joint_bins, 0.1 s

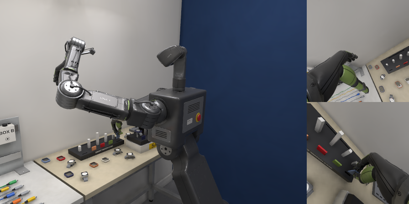R joints 83 24 -99 101 -138 84 -100, 521 -74 90, 1 -21 -98, 100 1 1, 1, tips 15 38 124, 24 53 126, 6 54 125, -10 43 56, -22 42 51. L joints 116 53 -73 92 84 -99 37, 498 291 462, 0 0 -100, -100 0 0, 96, tips 15 12 123, 21 -106 124, 4 -106 125, -13 -107 122, -28 -104 102. Torso joints 474. Base. Camera -532 947 657, 58 -78 -23, -80 -60 3

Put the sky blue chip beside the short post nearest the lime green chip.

127 128 127 127 127 127 129 0 128 128 128 128 128 128 128 128 128 128 128 128 128 128 128 128 128 128 128 128 128 128 255 128 128 128 128 128 128 128 128 128 128 128 128 128 128 128 128 128 128 128
